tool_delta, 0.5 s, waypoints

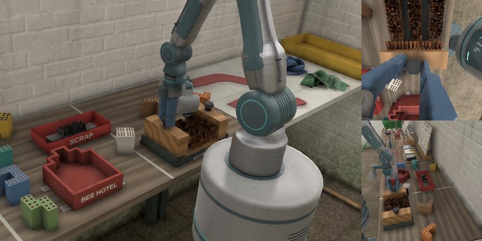R 38 709 1271, 1 100 0, 46 -1 -89, 35. Base. Camera 843, 5 48 88, 99 -11 0

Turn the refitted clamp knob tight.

R483488500500499637489 B500500500
